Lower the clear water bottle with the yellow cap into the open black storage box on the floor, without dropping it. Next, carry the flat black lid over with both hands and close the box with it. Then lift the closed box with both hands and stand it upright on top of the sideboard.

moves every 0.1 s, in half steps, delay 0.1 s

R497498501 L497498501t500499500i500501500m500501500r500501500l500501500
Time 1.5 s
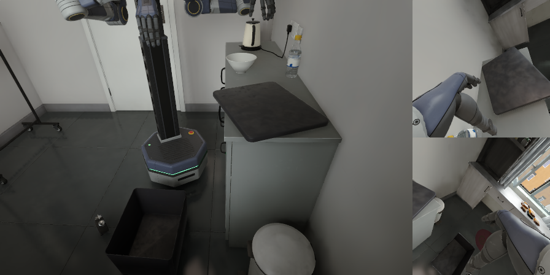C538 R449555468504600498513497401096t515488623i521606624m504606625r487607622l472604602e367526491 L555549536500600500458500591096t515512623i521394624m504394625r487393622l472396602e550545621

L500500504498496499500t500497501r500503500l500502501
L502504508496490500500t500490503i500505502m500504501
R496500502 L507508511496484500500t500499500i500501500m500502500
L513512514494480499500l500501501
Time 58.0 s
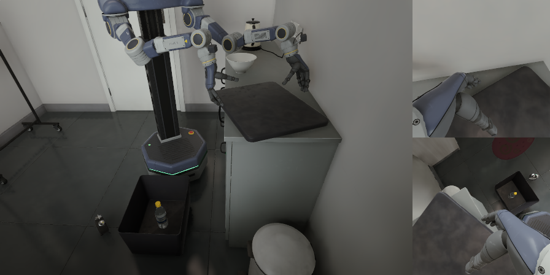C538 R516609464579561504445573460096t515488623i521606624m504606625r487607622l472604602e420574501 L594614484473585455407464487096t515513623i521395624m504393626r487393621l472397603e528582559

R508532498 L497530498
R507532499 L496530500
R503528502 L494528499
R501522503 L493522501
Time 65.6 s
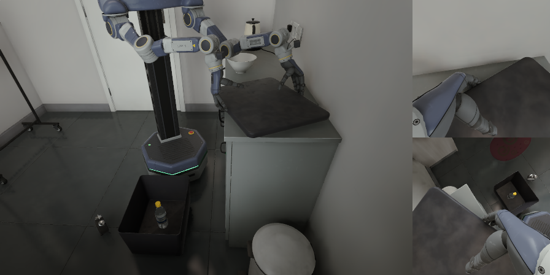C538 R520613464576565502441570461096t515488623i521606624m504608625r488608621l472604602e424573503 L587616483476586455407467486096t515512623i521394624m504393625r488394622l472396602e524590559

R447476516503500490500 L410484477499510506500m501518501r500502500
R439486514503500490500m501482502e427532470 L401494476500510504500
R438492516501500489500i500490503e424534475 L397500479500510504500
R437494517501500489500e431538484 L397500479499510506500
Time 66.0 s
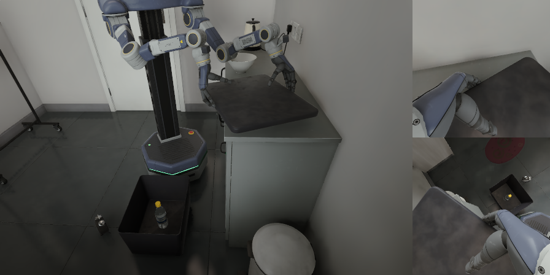C538 R504610464576565498439570463096t515488623i521606624m504608625r488607621l472604602e408579496 L572613480475586456406467490096t515512623i521394624m504393625r488393621l472396602e518597558

R436494519503502490500e432536489 L397500479499510506500m500519501
R437494517503502490500i500489503m500481502e432534494 L399502480499510506500
R438498513501500489500r500499501e434534499 L398502481499510506500
R436498512501500489500i500488504m500480502e434534504 L396502480499510506500r500502501
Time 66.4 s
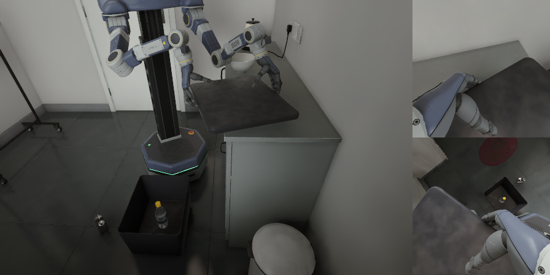C538 R486610464576565495438570466096t515488623i521607624m504608625r488608621l472604602e392586494 L555613478472586457406467494096t515512623i521394624m504393625r488393621l472396602e511602558

R436496512501500489500e437530506 L395500478500512504500
R437496515501502489500e437530510 L395500478500512504500i500515503
R437498515503502490500i499488504m500479502r500498500e439530514 L395502482499510506500
R439496511500500491500e442528518 L397502483499510506500
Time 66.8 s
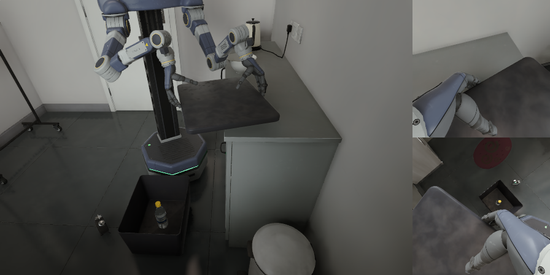C538 R468610465576564491437571469096t515488623i521607624m504608625r488608622l472604602e377591496 L537613475471586458406467498096t515512623i521394624m504393625r487393622l472396602e504606557

R439496511500500491500i499488504e444528521 L396502480502512505500i500515504
R439498511501500489500m500479502e442528525 L394500479500512504500
R439498511501500489500e443526528 L394502484499510506500
R439498514500502491500e447526532 L394500484499510506500m500520502
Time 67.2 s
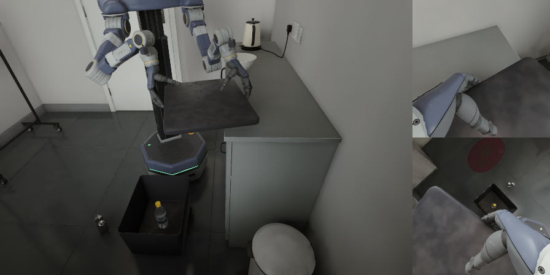C538 R449610465576564488436571471096t515488623i521606624m504607625r488607621l472604602e363596500 L519613472469586460406467502096t515512623i521393624m504393625r487393622l472396602e498608555

R440496512500502491500i500488504m501479502r500499501e450526536 L394500484499512506500
R440498509500500491500e451526539 L394502484499512506500r500503501
R440498508500500491500e452524540 L394500484500512504500m500521502
R441498510500502491500e453524542 L394500484500512504500
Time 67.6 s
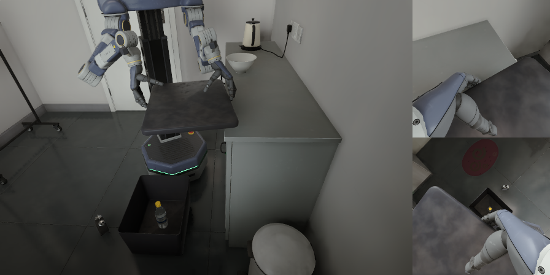C538 R431610465575565485434571474096t515488623i521605624m504607625r487607622l472604602e351599508 L501613469467586461406467506096t515512623i521393624m504392625r487393622l472396602e491608553

R440500508i500489503e456524546 L395502487499510506500
R441504510499500490500e460526551 L394504488499510506500r500504501
R443508511499502490500e465528554 L395508487499512506500
R444512510500500491500r500500499e470528557 L395514487499512506500m500522501
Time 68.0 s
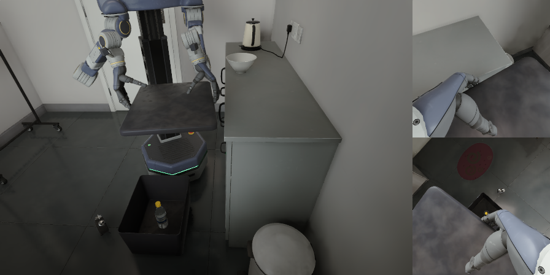C538 R413610465574564481433571477096t515488623i521604624m504606625r488606622l472604602e341603519 L483614466465586463406467510096t515512623i521393624m504392625r487393622l472396602e484607551

R445516508500500491500e474528559 L397518488499512506500
R448522507500500491500e478528559 L398522488
R449530508499500490500r500501500e485530563 L398524488500510504500
R451532509499500490500i500491502 L401528488499512506500m500522502
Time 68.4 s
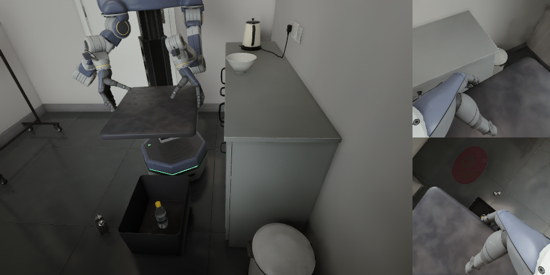C538 R396615466573564478432571481096t515488623i521604625m504606625r487606621l472604602e335608532 L466619463464586465407467514096t515512623i521393624m504393625r487393622l472396602e477606550

R456534509499500490500 L406532491499510506500
R463534504 L413532492499510506500m500523501
R472528505499498493500 L421528494
R481524505499498493500i501492502m500481501 L429524496499508506500r501504500
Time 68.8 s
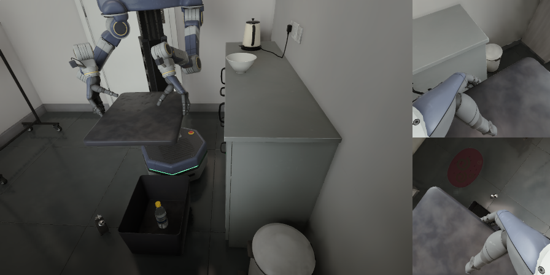C538 R381622466573564475432571483096t515488623i521604625m504606625r487607621l472604602e334613543 L451626461462586466407467518096t515512623i521394624m504393625r487393622l472396602e471606550

R491520504e503512527 L439518498499508506500
R500516504499496490500i500493502e503508520 L448512498
R511510504m500482502 L461506501r500503501
Ri500494501
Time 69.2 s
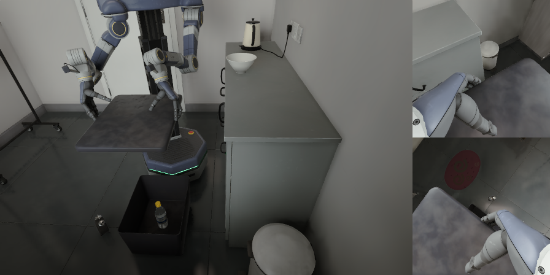C538 R374626466572564474431571484096t515488623i521604625m504605625r487607621l472604602e333614548 L444630459462586467408467520096t515512623i521394624m504394625r488394621l472396602e468605549

Rm501483502 Lr500502501
Ri500495501 Li499515503
R528498504i500496501 L476496502
Ri500497501
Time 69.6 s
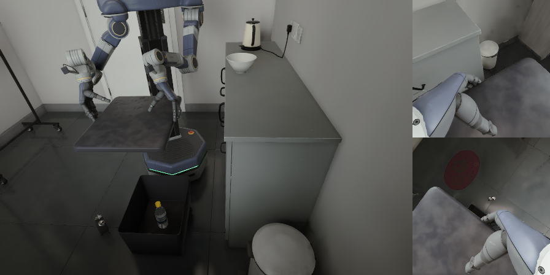C538 R374626466572564474431571484096t515488623i521605624m504606625r487607621l472604602e333614548 L444630459462586467408467520096t515512623i521394624m504394625r488394621l472396602e468605549

Li500515504m501522502r500502501
Ri500497501m500482502 Li500514504
Ri500497501
Rm500481502
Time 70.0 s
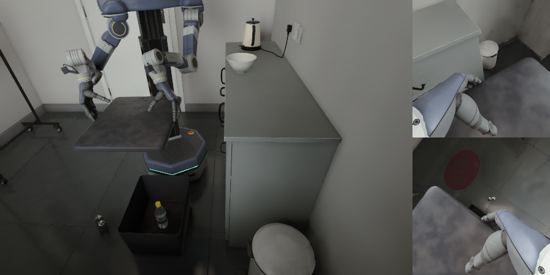C538 R374626466572564474431571484096t515488623i521607624m504608625r487608621l472604602e333614548 L444630459462586467408467520096t515512623i521394624m504394626r488394622l472396602e468605549

Ri500497501
Rm500480502
Ri500497501m500479502 Lm500521501r500501501
Rr500499500
Lr500501500
Rm500478502r500498501
Lm500521501
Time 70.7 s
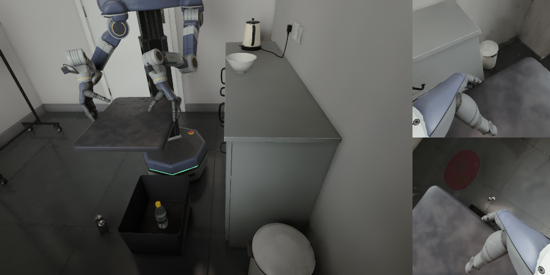C538 R374626466572564474431571484096t515488623i521607624m504608625r487607621l472604602e333614548 L444630459462586467408467520096t515512623i521394624m504394625r488393622l472396602e468605549

hold
Ri501498500
Rm501477501
Li499514503
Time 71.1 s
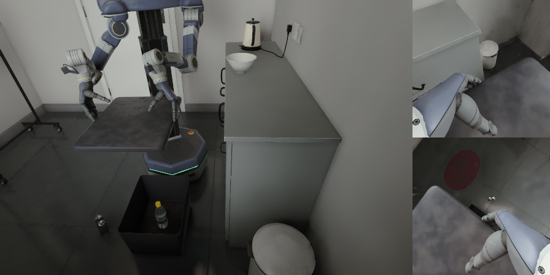C538 R374626466572564475431571484096t515488623i521607623m504608625r487607622l472604602e333614548 L444630459462586467408467520096t515512623i521394624m504394625r488393622l472396602e468605549

L477498503
R526504503m500477502 L477502503
R526514503m500476502e507522499 L477512503e498510496
R528524504i500499500e507534499 L477522503e498522496
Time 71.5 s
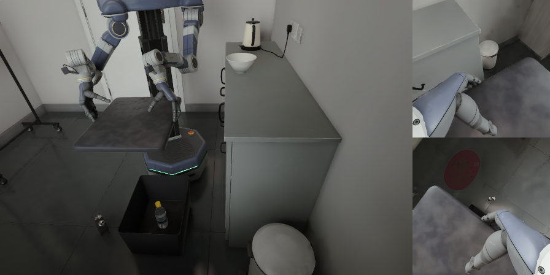C538 R374628466572564474431571484096t515488623i521607624m504608625r487607622l472604602e333615548 L443632459462586467408467520096t515512623i521394624m504394625r488393622l472396602e468606549

R528532504e506540497 L478530502e495532497
R526538503e507546499 L477534503e494536499
R526546503r501498500e511550501 L477542503m500520500e493540501
R526548503i501500500m500475502e513552505 L477546503e493542501
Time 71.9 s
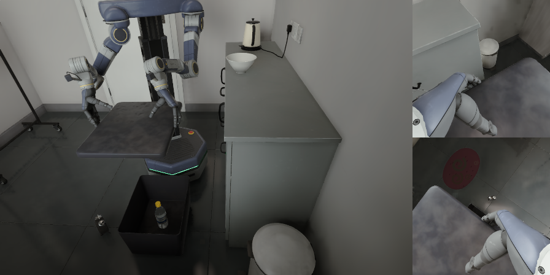C538 R374637466572564475431571484096t515488623i521607624m504608625r487607622l472604602e333624548 L444641459462586467408467520096t515512623i521395624m504394625r488393622l472396602e468615549

R526546503e511550504 L477546503e493540501
R526542503r500498500e509546500 L477540503m500520501r499500500e493538501
R526536503e505544498 L477534503e494536499
R525536505i501500499m501474502e505544498 L477534503e494536499
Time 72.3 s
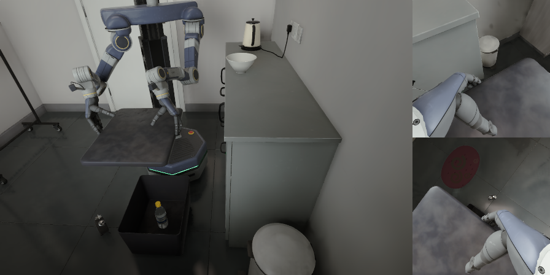C538 R374647466572564474431571484096t515488623i521607623m504608625r488607621l472604602e334633549 L444651459462586467408467520096t515512623i521394624m504394625r487393622l472396602e468624550

R525538505e507546499 L477536503m500519501e494538499
R526538503e508546498 L477536503r501500500e494538499
R526540503e508546498 L477536503e494538499
R526538503i500500499r500499501e507546499 L477536503i500514504m501519502e494538499
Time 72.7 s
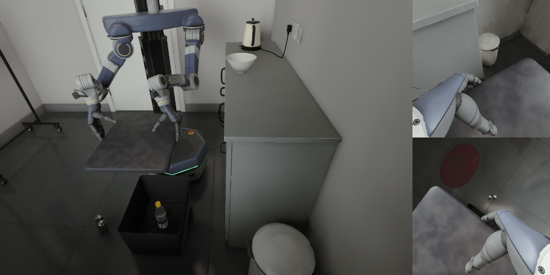C538 R374656466572564475431571484096t515488623i522607624m504607625r488606621l472604602e334642549 L444659459462586467408467520096t515512623i521394624m503394625r487393622l472396602e468633550

R526540503m500473502e507546499 L477538503e494538499
R526538503e507546499 L477536503e494538499
R526540503i500501499e507546499 L477536503e494538499
R526540503e509548500 L477538503e494538499
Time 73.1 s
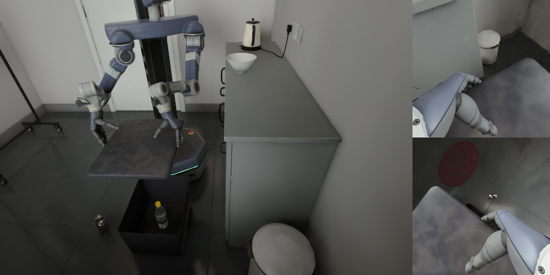C538 R374665466572564475431571484096t515488623i521607624m504607625r488607622l472604602e334651549 L444668459462586467408467520096t515512623i521393624m504393625r488392621l472396602e468642550

R526538503e507546499 L477536503e494538499
R526538503m500473503e507546499 L479536504e494538499
R526538503e507546499 L477536503e494538499
R526540503m500472502e507546499 L477538503e494538499
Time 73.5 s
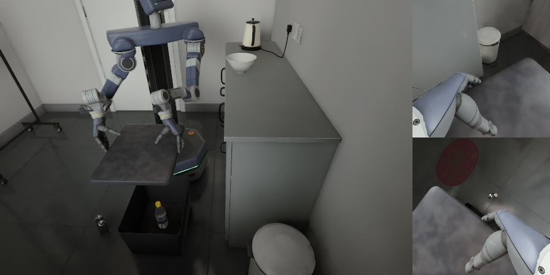C538 R374674466572564475431571484096t515488623i521607624m504608625r488607622l472604602e334660548 L444677459462586467408467520096t515512623i521393624m504393625r488392621l472396602e468651550

R526538503e507546499 L477536503r500502501e494538499
R526536503i501502499m501472502e507546499 L477536503m500521501e494538499
R526538503e507546499 L477536503e494538499
R526538503e507546499 L477538503e494538499
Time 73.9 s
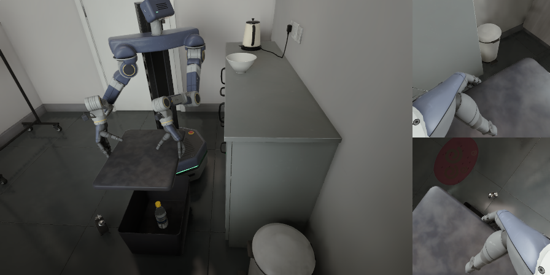C538 R374683466572564475431571484096t515488623i521607624m504608625r488607622l472604602e334669548 L444686460462586467408467520096t515512623i521394624m504393625r488393622l472396602e468660550

R526538503m501471501e507546499 L477536503e494536499
R526532503e506544497 L477530503r499502500e492534498
R526524503e502538492 L478522502e493532496
R526516503i500503498m500471501e503528495 L477514501e493520496
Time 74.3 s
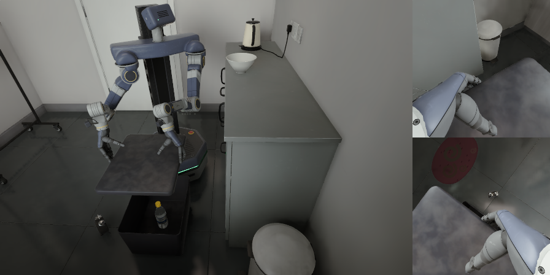C538 R374690467572564475431571484096t515488623i521607624m504607625r488607622l472604602e333677548 L444694460462586467408467520096t515512623i521394624m504393625r487393621l472396602e468668549

hold
hold
hold
Lm500521502r500502501
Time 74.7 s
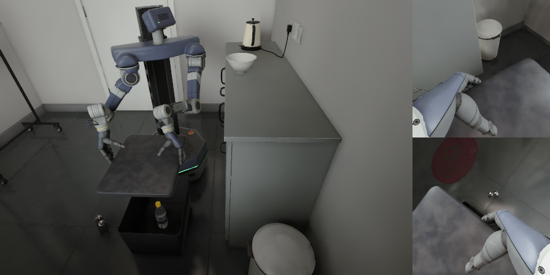C538 R374691467572564475431571484096t515488623i521608623m504607625r488607622l472604602e333678548 L444695459462586467408467520096t515512623i521394624m504393625r487393621l472396602e468669549

hold
L477500503
R524506502 L477504503
R524514502m501470500e509522500 L477510503r501502500e494512499
R526522503r499500500e506532497 L477520503m500521501e494524499
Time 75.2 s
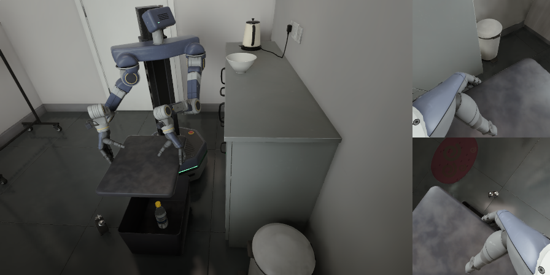C538 R374692467572564475431571484096t515488623i521607623m504607625r488606622l472604602e333680548 L444696459462586467408467520096t515512623i521394624m504394625r487393622l472396602e468671549

R527530501e506540497 L477528503e494532499
R527538501e509546500 L476534502e494536499
R526546503e510550503 L476544502e493540501
R526552503i501504498e513554505 L476552502i500515503r500501501e494542503
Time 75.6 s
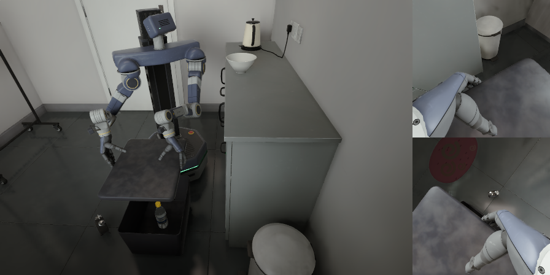C538 R374701467572565475431571484096t515488623i521607623m504606625r487607622l472604602e333688548 L444705459462586467408467520096t515512623i521394624m504394625r488393621l472396602e468679549

R527546501r501500500e512552502 L477546503e495540502
R527540501e509548500 L477538503e494538499
R526538503i500504498m500471501e507546499 L477534503e492538498
R526540503e507548499 L476536502i500515504e492538498
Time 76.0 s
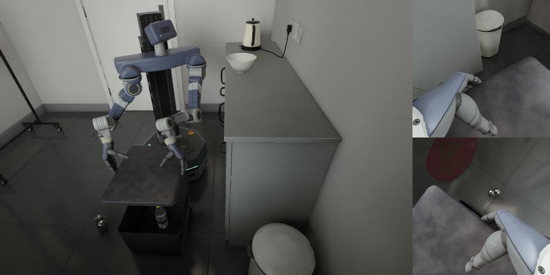C538 R374711467572564475431571484096t515488623i522608623m504607625r488607622l472604602e334698548 L444715460462586467408467520096t515512623i521394624m504394625r488393622l472396602e468689550

R526540503e509548500 L476538502e494540499
R526540503e509548500 L476540502r500501500e493540501
R527538501e507546499 L477538503i500514503e494538499
R527540501e509546500 L477538503e494538499
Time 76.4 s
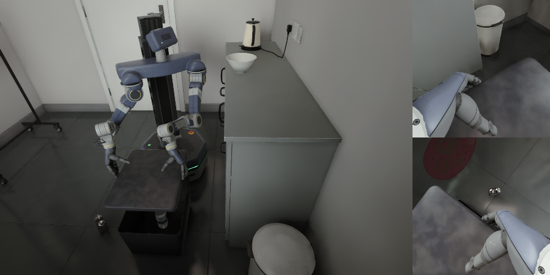C538 R374720467572564475431571484096t515488623i521608623m504607625r488607622l472604602e334707548 L444724460462586467408467520096t515512623i521394624m504394625r488393622l472396602e468698550

R526540503e509546500 L476536502e494538499
R526540503e509548500 L476538502e494538499
R526538503i500503498e507548499 L476536502i499515504e494538499
R527538501e507548499 L477538503e493540501
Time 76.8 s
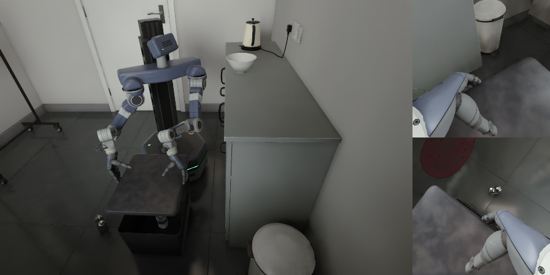C538 R374730467572564475431571484096t515488623i521608623m504607625r488607622l472604602e334716548 L444733460462586467408467520096t515512623i521394624m504394625r488393622l472396602e469707549

R527540501e509548500 L477538503e493540501
R526540503m501470501e509548500 L476538502i500514503m501520501r499501500e494538499
R526540503e509548500 L477538501e494538499
R527538501499496490500e507546499 L477536501e494538499
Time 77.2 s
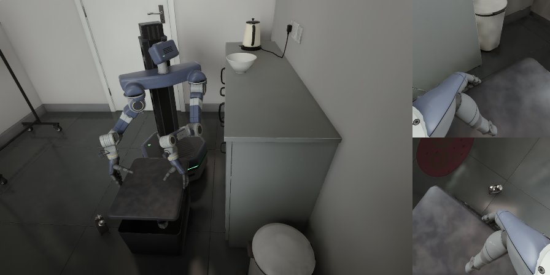C538 R374739467572565475431571484096t515488623i521608623m504606625r488607622l472604602e334725548 L444742459462586467408467520096t515512623i521394624m504394625r487393621l472396602e468716549

R525538500i501503498e507546499 L476536502m500520501r500501500e494538499
R524538502e507546499 L477536503i499515504e494538499
R526538503e509548500 L477538503e493540501
R527538501m501471501e509548500 L477538503e493538501
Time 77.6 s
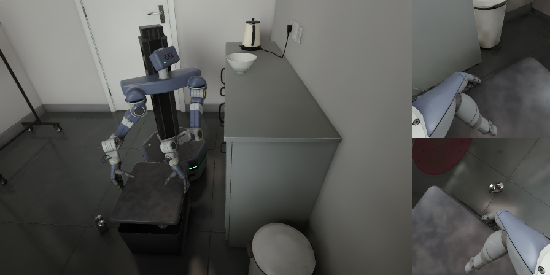C538 R374748467572565475431571484096t515488623i521608623m504606625r488607622l472604602e334734548 L444751460462586467408467520096t515512623i521394624m504394625r487393621l472396602e468725549

R527538501e509546500 L476536502i499514503e494536499
R527532501e505544498 L476530502e495534497
R526524503m501470502e503538495 L477522501e493532496
R527514501e505528496 L477512501m500520501r501501501e492520498
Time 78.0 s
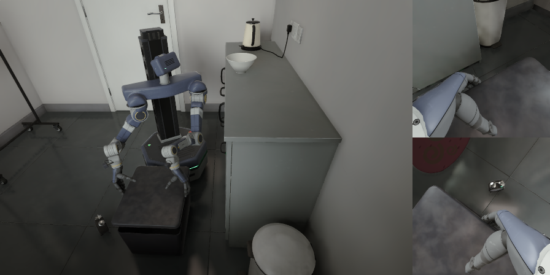C538 R374755467572565475431571484096t515488623i522608623m504607625r488607622l472604602e333742548 L444759460462586467408467520096t515512623i521394624m504394625r487393621l472396602e468733549

R525506500 Li500515504
Ri500503498
Li500515504
hold
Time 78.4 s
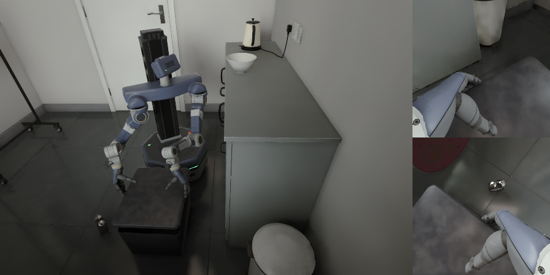C538 R374756467572564475431571484096t515488623i522608623m504607625r488607622l472604602e333743547 L444759459462586467408467520096t515512623i521394624m504394625r488393622l472396602e468734549

hold
hold
Ri499503498m501469501 Li499514503m499520501
Lr500501500
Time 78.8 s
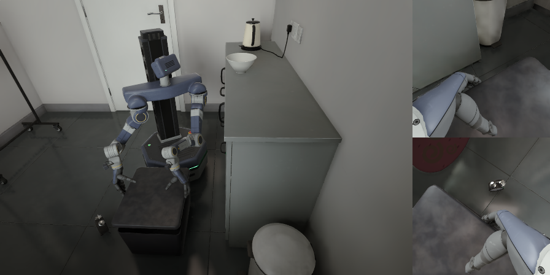C538 R374756467572564475431571484096t515488623i521608623m504607625r488607622l472604602e333743547 L444759459462586467408467520096t515512623i521394624m504394625r488393622l472396602e468734549

hold
Ri500503498m500469501
Ri500503498
Ri500503498 Li500515504
